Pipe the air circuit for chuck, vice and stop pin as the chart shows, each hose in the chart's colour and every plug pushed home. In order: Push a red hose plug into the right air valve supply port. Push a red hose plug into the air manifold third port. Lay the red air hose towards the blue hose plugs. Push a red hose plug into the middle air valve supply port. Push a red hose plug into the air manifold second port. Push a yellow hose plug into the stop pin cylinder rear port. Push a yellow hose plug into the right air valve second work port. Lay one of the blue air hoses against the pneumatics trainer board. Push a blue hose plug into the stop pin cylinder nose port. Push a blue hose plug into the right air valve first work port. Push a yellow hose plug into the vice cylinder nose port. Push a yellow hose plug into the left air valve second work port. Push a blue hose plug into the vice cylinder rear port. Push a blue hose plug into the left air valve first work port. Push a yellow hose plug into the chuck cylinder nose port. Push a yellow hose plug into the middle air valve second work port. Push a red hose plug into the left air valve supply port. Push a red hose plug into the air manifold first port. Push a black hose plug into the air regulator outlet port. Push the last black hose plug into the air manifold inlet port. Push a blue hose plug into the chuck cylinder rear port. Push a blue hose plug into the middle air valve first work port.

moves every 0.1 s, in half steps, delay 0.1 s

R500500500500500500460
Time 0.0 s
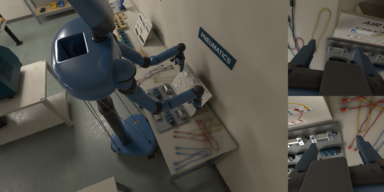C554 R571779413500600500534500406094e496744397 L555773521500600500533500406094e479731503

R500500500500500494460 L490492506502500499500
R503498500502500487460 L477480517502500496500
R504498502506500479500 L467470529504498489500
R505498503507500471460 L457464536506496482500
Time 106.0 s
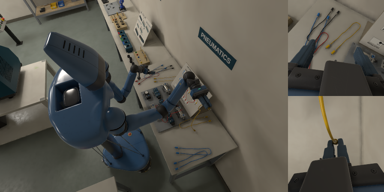C554 R572702368535509407594499535011e504756394 L489779526559564549564500423094e414801463

R484594543512490487500
R482598550521484482500
R480594551530480477500
R480580551536478474500
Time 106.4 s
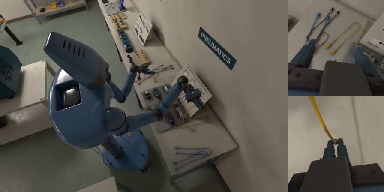C554 R568723378546516413588483543011e493769394 L489779526559564549564500423094e414801463

R482566550539478475500
R485556547543482476500
R485550544546484479500
R485546544548486482500
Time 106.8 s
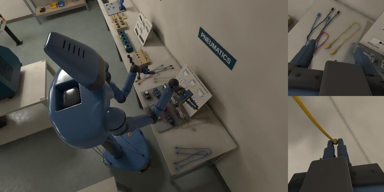C554 R564738389563531429575453546011e485777393 L489779526559564549564500423094e414801463

R487544543548488485500
R485544544549490487500
R485544544552492490500
R487546546552494493500
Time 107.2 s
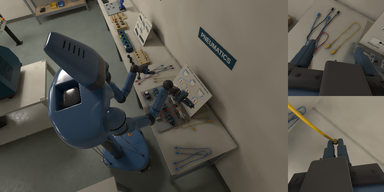C554 R561748399573547449565430529011e480781391 L489779526559564549564500423094e414801463

R487546546551498495500
R485546544552500500500
R485544544552500503500
R487544543552502505500
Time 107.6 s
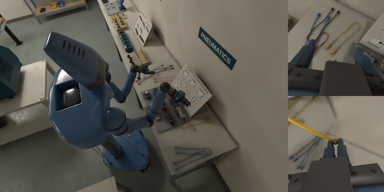C554 R558758410574561473563423500011e477784389 L489779526559564549564500423094e414801463

R487544543552506508500
R485544541552508511500
R485544541551508514500
R487542543550510515500
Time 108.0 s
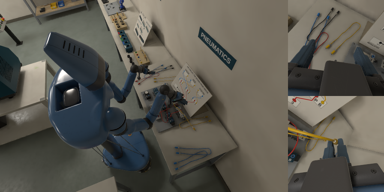C554 R555768419569572496568434467011e476786385 L489779526559564549564500423094e414801463

R487542543548512519500
R487546540547512521500
R487550540545512522500
R487560537543514526500
